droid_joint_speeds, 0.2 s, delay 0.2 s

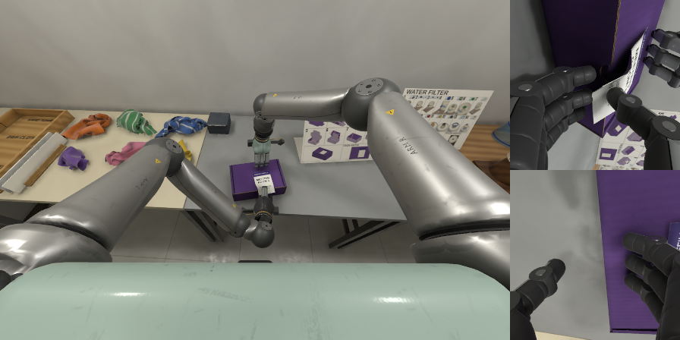R joints 91 3 -120 64 -58 10 -33, 624 -19 917, 9 5 -99, -99 -14 -10, 59, tips 0 -39 145, 23 34 146, 0 37 146, -23 37 146. L joints 70 3 -140 108 30 -94 -68, 447 -43 890, 84 -9 -53, 54 4 84, 12, tips 0 21 146, 23 -9 143, 0 -9 143, -23 -16 146. Torso joints 837. Base. Head 0 56. Camera 123 1 1552, 56 0 -83, 0 -100 0

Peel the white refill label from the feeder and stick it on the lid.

[0.02, 0.21, 0.07, 0.52, -0.03, -0.26, 0.23, 0.53, 0.000, 0.000, 0.000, 0.000, 0.008, 0.001, 0.000, 0.000, 0.000, 0.000, 0.000, 0.000, -0.03, 0.03, 0.03, -0.04, -0.01, 0.06, -0.03, 0.85, 0.000, -0.011, -0.002, 0.000, 0.006, -0.001, 0.000, 0.012, 0.000, 0.000, 0.000, 0.000, -0.002, 0.000, 0.000, 0.00, 0.00, 0.00]
